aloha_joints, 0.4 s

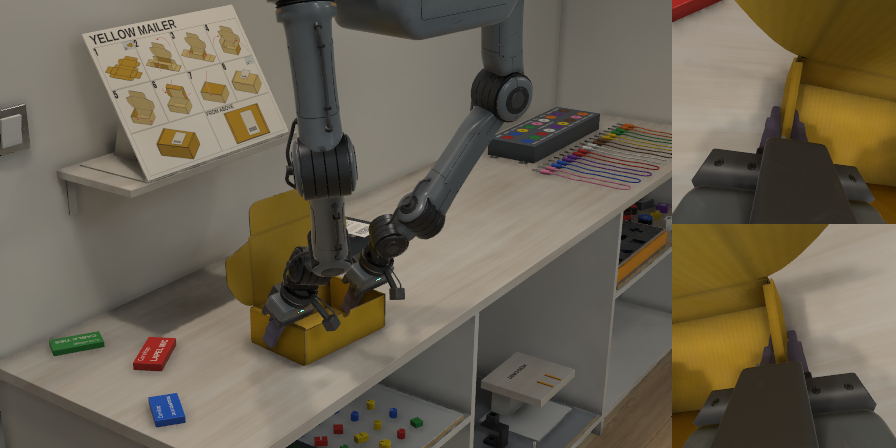R joints 1 16 -75 59 27 -33 59, 267 -110 22, 48 0 -88, 1 -100 0, 13. L joints -15 6 -41 62 27 -21 25, 263 115 32, 50 1 -87, 2 -100 0, 13. Torso joints 719. Base. Camera -1129 1363 969, 65 -67 -35, -72 -70 -1
[-0.264, 0.103, -0.717, 1.089, 0.466, -0.363, 0.443, 0.14, 0.023, 0.282, -1.315, 1.029, 0.469, -0.578, 1.022, 0.14, 0.719, 0.000, 0.000, 0.000]

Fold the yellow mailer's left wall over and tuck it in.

[-0.228, 0.072, -0.710, 0.984, 0.452, -0.310, 0.467, 0.11, 0.021, 0.268, -1.331, 0.998, 0.503, -0.546, 1.022, 0.04, 0.716, 0.000, 0.000, 0.000]
